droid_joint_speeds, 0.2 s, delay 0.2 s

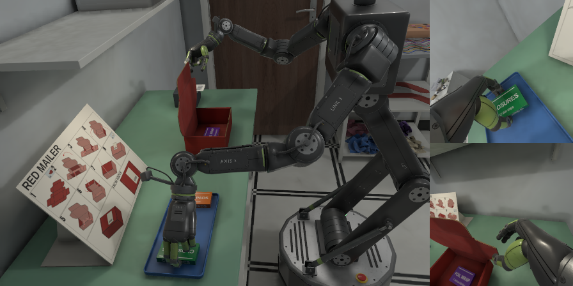R joints 43 33 -16 86 68 -70 31, 604 -192 1043, 0 71 -71, 100 0 1, 32, tips 15 23 124, 24 70 126, 6 70 125, -10 40 66, -21 39 59. L joints 43 40 -23 52 8 -83 80, 531 582 842, -1 0 -100, -5 -100 0, 51, tips 15 -12 124, 24 -78 125, 7 -78 125, -10 -40 59, -21 -40 53. Torso joints 463. Base. Camera 308 1133 1517, 16 -83 -53, -99 -13 -8

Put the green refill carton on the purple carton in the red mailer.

[0.00, 0.00, 0.00, 0.00, 0.00, 0.00, 0.00, 0.67, 0.000, 0.000, 0.000, 0.000, 0.000, 0.000, 0.000, 0.000, 0.000, 0.000, 0.000, 0.000, 0.000, 0.000, 0.000, -0.34, 0.28, 0.07, 1.29, 0.30, -0.56, -0.19, 0.62, 0.000, 0.000, 0.000, 0.000, 0.000, 0.000, 0.000, 0.000, 0.000, 0.000, 0.000, 0.000, 0.000, 0.000, 0.000, 0.002, 0.000, 0.000, 0.00]
